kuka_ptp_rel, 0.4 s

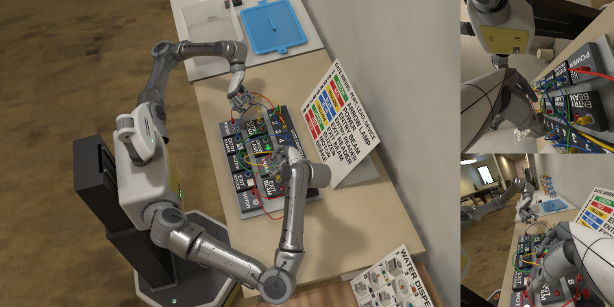R joints 64 56 -30 113 130 -77 22, 475 -80 1071, -65 27 -71, 39 92 0, 17, tips 16 27 122, 17 75 124, 7 47 80, -11 43 72. L joints 25 79 -3 123 140 -76 -112, 470 263 979, 43 -59 -68, 80 60 -2, 13, tips 16 -30 122, 18 -72 124, 7 -47 80, -11 -43 71. Torso joints 603. Base. Camera 319 -890 2399, 2 56 -83, 97 -22 -13

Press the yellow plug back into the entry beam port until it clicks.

R: PTP_REL {A1 -0.05, A2 0.01, A3 0.00, A4 -0.02, A5 0.00, A6 -0.01, A7 -0.06}
R: GRIP(17.6)
L: PTP_REL {A1 -3.35, A2 -4.31, A3 -6.86, A4 -1.27, A5 -11.57, A6 6.30, A7 -0.30}
L: GRIP(13.7)
